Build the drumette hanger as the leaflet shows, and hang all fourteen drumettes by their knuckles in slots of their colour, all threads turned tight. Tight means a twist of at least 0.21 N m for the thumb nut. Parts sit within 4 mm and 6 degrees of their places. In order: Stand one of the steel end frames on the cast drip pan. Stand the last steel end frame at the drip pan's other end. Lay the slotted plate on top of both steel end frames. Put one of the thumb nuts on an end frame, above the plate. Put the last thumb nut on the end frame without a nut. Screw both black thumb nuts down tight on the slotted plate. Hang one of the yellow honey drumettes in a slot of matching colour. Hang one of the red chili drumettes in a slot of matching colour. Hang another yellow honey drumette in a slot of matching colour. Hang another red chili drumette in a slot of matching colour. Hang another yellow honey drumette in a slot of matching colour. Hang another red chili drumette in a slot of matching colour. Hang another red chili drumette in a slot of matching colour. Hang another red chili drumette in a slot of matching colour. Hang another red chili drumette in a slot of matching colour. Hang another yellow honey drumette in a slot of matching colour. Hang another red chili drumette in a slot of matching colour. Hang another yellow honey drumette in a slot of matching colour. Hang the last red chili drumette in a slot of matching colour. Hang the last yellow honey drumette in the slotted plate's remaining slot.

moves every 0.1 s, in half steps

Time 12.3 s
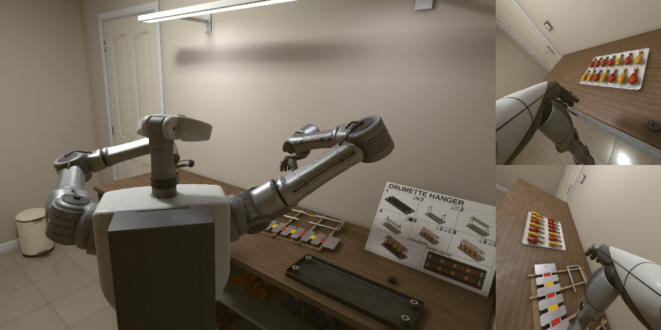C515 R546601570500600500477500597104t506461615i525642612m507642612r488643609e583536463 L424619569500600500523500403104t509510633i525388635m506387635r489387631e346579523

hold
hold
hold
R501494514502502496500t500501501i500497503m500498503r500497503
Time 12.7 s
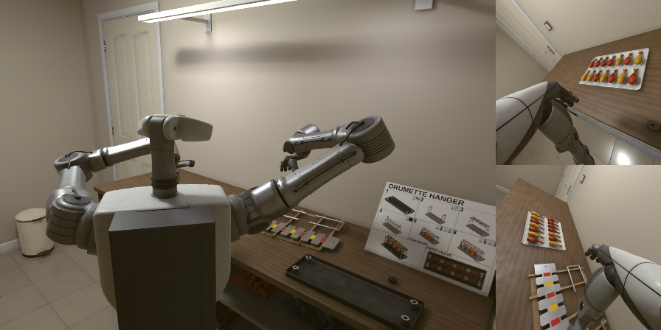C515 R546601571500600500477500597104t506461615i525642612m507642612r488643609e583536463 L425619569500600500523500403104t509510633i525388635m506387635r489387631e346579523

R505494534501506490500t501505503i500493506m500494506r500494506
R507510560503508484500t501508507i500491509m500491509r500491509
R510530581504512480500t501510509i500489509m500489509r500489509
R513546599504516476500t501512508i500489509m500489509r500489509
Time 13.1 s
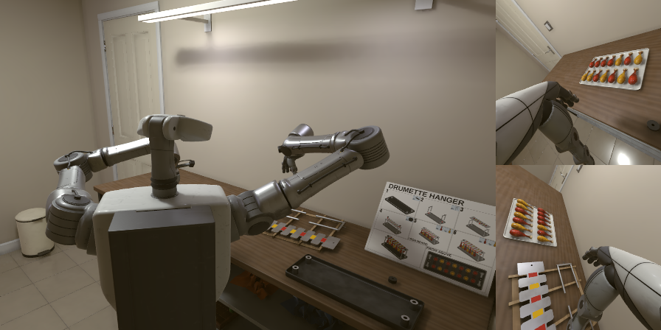C515 R549605585512599500484502599104t506470623i525631622m507632622r489632619e587545477 L425619569500600500523500403104t509510633i525388635m506387635r489387631e346579523

R516554607503520472500t501511506i500489509m500489509r500489508e532694656
R514560609503522472500t501510504i500489508m500489508r500489508
R506562608503526472500i500495504m500495504r500495504
R500568606502534476500i500494503m500495503r500495503
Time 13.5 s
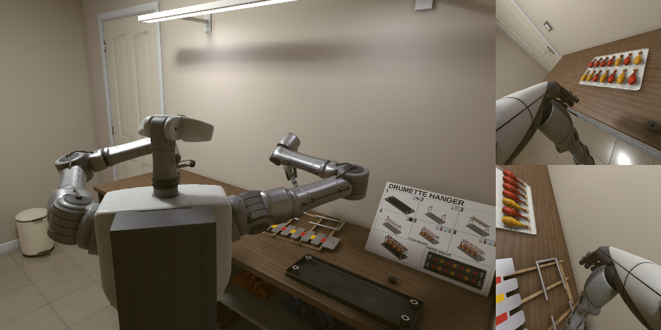C515 R554617607529596497502503600104t508482630i525620631m507621631r489621627e589581507 L425619570500600500523500403104t509510633i525388635m506387635r489387631e346580523

R495572601500542480500t500502500m500497502
R488576585502550496500t500501500
R484580566507552511500t499506501i500493502m500495501
R484580548514546525500t500500501i501500500m500499500
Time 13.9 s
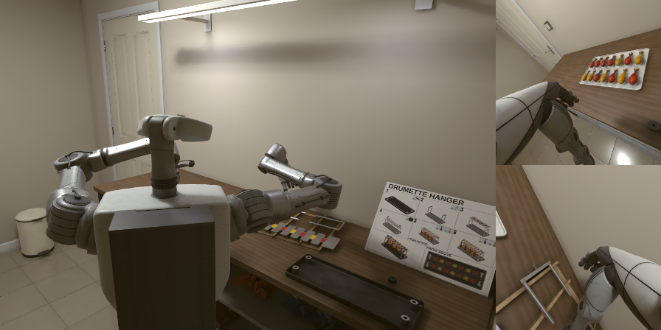C515 R551634624525596488536502593104t508486630i525614633m507616633r489619628e574599528 L424620570500600500523500403104t509510633i525388635m506387635r489387631e346579523

R487580535519536532500t500502500i500499500m500499500
R488574525521526532500t499511503i500495502m500497501
R492568517518518526500t500501501i500502500m500501500e497546490
R493556509514510517500i500503499e499534490
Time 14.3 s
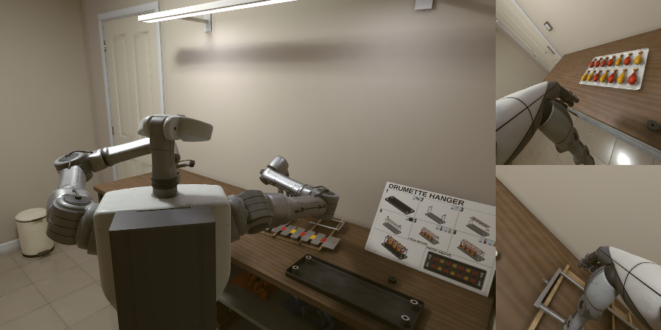C515 R549649630503600498552501586104t509489632i525614634m507615633r489619628e571610528 L425619569500600500523500403104t509510633i525388635m506387635r489387631e346579523

R494542503507504509500
R496522500
hold
R498496496502500500500
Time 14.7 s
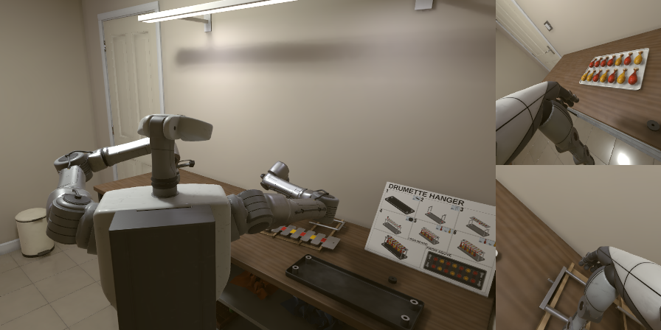C515 R548654631500600499553500585104t508486631i525617632m507617633r489619628e571613527 L425619569500600500523500403104t509510633i525388635m506387635r489387631e346579523

hold
R500496496
hold
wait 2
R498494496
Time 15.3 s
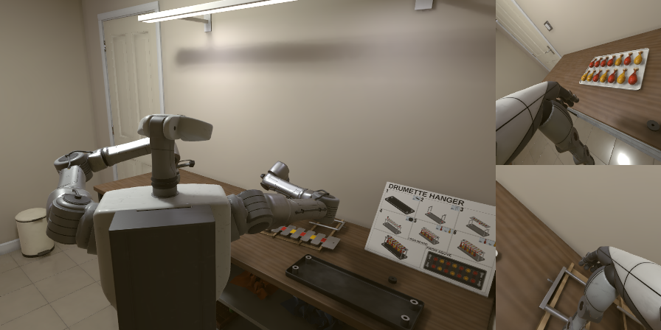C515 R548654630500600500553500585104t508486631i525617632m507617633r489619628e572613527 L425619569500600500523500403104t509510633i525388635m506387635r489387631e346579523

hold
hold
hold
R500520498
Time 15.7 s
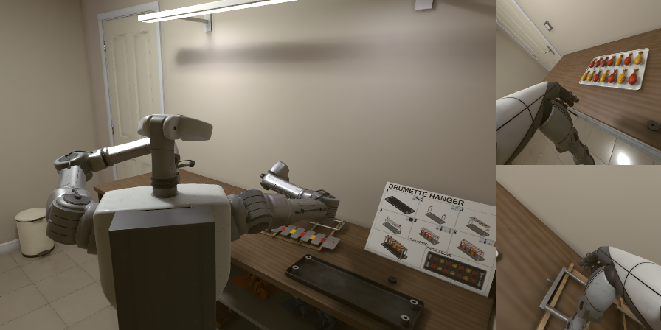C515 R548653630500600500553500585104t508486631i525617632m507617633r489619628e572613527 L425619569500600500523500403104t509510633i525388635m506387635r489387631e346579523

R500542498t500502501i500499501m500499501r500499501
R500550498t501505503i500496503m500495503r500495503
R500540498m500495502
R500522496t501505502i500494502m500495501r500494502
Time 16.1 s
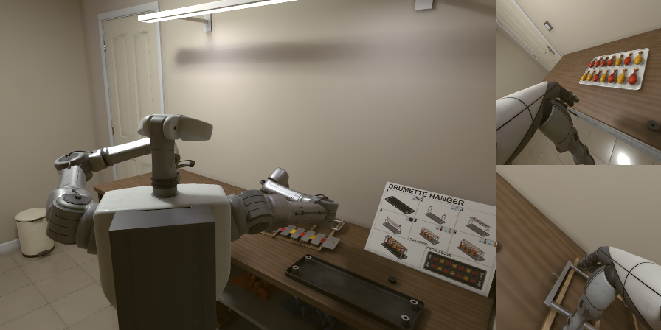C515 R548662631500600500553500585104t509490633i525614634m507613635r489615631e571618526 L425619570500600500523500403104t509510633i525388635m506387635r489387631e346579523

Ri500495501m500495500r500494501
Rt500502501m500494500
R498496498t500502500i500496500m500494500r500495500
Rt500502500i500494500m500494500r500496500
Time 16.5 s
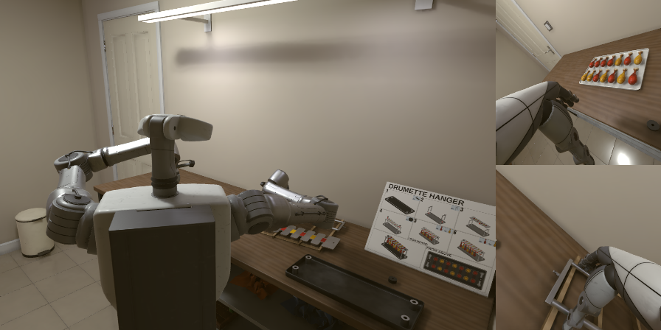C515 R549664630500600500553500585100t509492634i525609635m507607635r489609632e571618526 L425619569500600500523500403104t509510633i525388635m506387635r489387631e346579523

Rt500499499i500494500m500499500r500496500
Rt500505502i500497501m500498501r500494500
Rt500517504i500493502m500496501
Rt500529504i500487502m500492500r500497500
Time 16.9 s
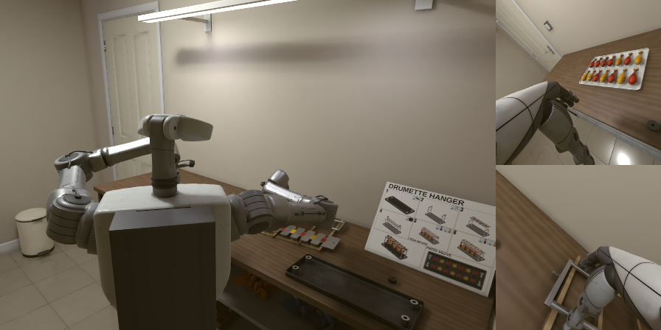C515 R549664630500600500553500585097t509491634i524605635m506605636r489605631e571618526 L425619569500600500523500403104t509510633i525388635m506387635r489387631e346579523

Rt500532504i500484502m500492500r500496500
R498494498t500531503m500492500r500495501
R500474498t500530503
R501450492500498500500t500529503m500491500
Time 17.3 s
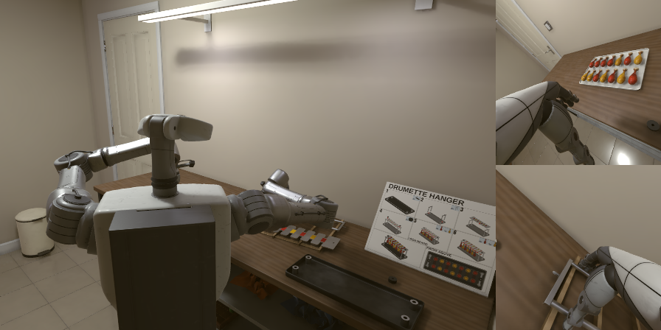C515 R548662630500600500553500585094t509494634i525605636m507604636r489606631e571618526 L425619570500600500523500403104t509510633i525388635m506387635r489387631e346579523

R506440473492492503500t500529503i499484502
R513446449485486507500t500529503r500495501
R525452421475478514500t500529503e549444461
R531458401469470517500t500529503e556432451
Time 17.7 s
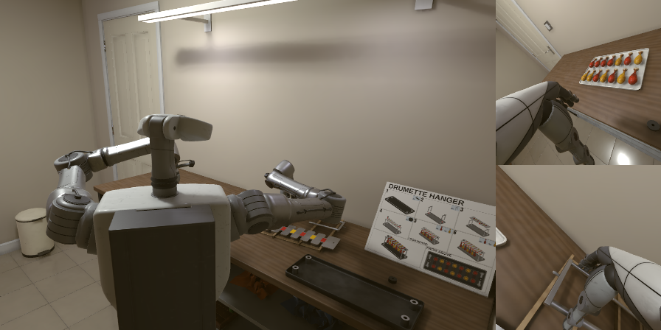C515 R551652621495599490544511589094t509494634i525605636m507604636r489606631e578609521 L425619569500600500523500403104t509510633i525388635m506387635r489387631e346579523

R536462388465466517500t499529503e553434443
R536466384462464520500t499529503r500496500e545438442
R535470382462462520500t499529503
R535472382462460520500t499529503
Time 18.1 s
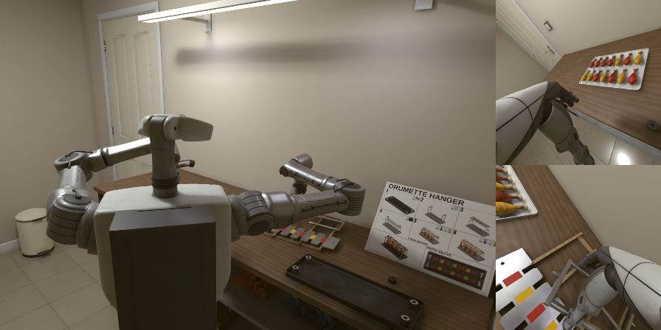C515 R557646600489594467522535591094t509494634i525605636m507604636r489606631e589595507 L425619569500600500523500403104t509510633i525388635m506387635r489387631e346579523

R535474380464460519500t499529503r500495501
R537476378464462519500t499528503r500494501
R537478378464462519500t499528503
R537478378464460519500t499528503r500495501
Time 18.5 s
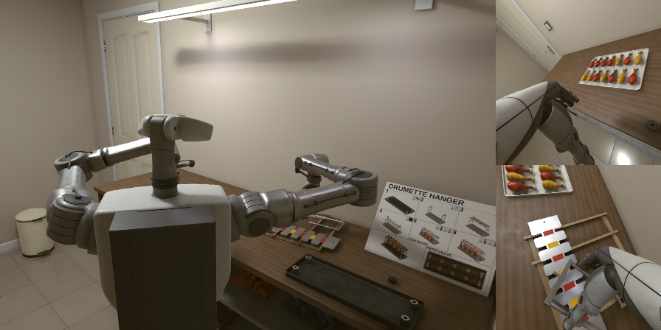C515 R565641572490579440487559580094t509494634i525605636m507604636r489606631e593581496 L425619569500600500523500403104t509510633i525388635m506387635r489387631e346579523

R535480380466460519500t499528503
R537480380466462519500t499528503
R539480378466462519500t499528503
R539480376468460521500t499528503
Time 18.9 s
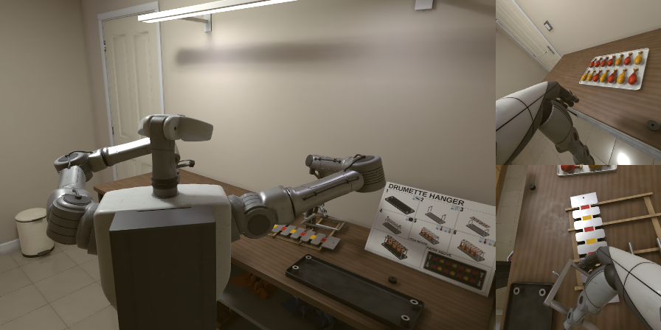C515 R573637547500562421459572556094t509494634i525605636m507604636r489606632e593566488 L425619569500600500523500403104t509510633i525388635m506387635r489387631e346579523

R541482376468460521500t499528503
R541482378468462521500t499528503
R543484378466462523500t499528503
R545484379466462523500t499528503
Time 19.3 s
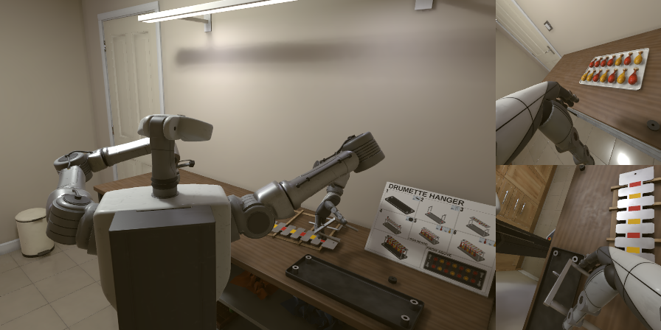C515 R582633522515545412436572525094t509494634i525605636m507604636r489606632e587550487 L425619569500600500523500403104t509510633i525388635m506387635r489387631e346579523

R549486379466462525500t499528503
R551484379466462525500t499528503
R553486381464462525500t499528503
R555488382462462526500t499528503
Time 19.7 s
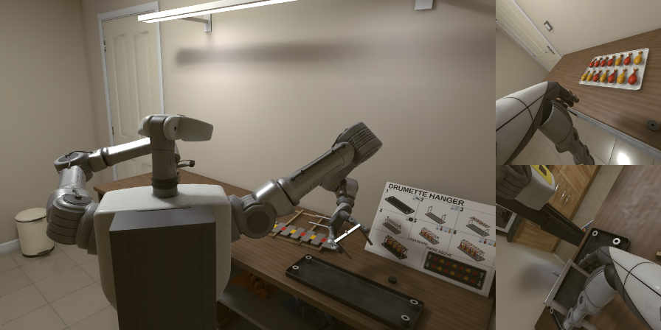C515 R593630497533528410421561490094t509494634i525605636m507604636r489606632e583544486 L425619569500600500523500403104t509510633i525388635m506387635r489387631e346579523

R560488384462462526500t499528503
R564490384460462528500t499528503
R566492385460460528500t498528503
R566494387460460526500t498528503
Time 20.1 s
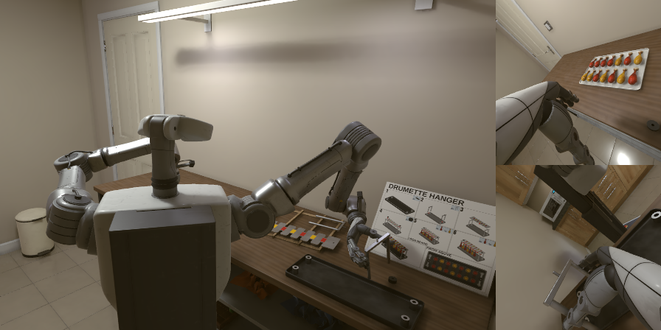C515 R606628474553513416419537455094t509494634i525605636m507604636r489606632e583543487 L425619569500600500523500403104t509510633i525388635m506387635r489387631e346580523

R565498394460464524500t498528503
R561506402462466522500t498528503
R553514417468470519500t498528503
R540520434475476514500t498528503
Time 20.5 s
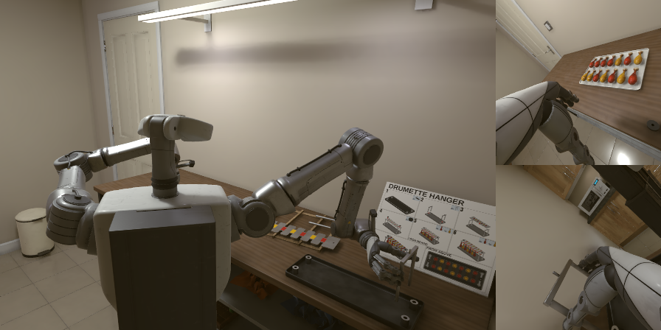C515 R620629455570502429429510430094t509494634i525605636m507604636r489605632e586548487 L425619569500600500523500403104t509510633i525388635m506387635r489387631e346580523

R526524455485484509500t498528503
R514526475490492505500t498528503
R505518488496496502500t498528503
Rt498528503
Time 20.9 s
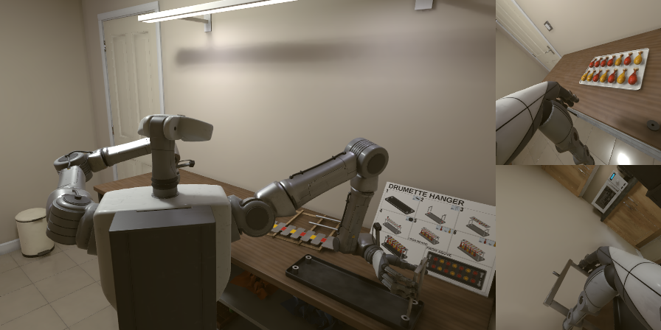C515 R624634450575500434434500425094t509494634i525605636m507604636r489605632e589555486 L425619569500600500523500403104t509510633i525388635m506387635r489387631e346580523

Rt498528503
Rt498528503
Rt498528503
Rt498528503
R496498498t498528503
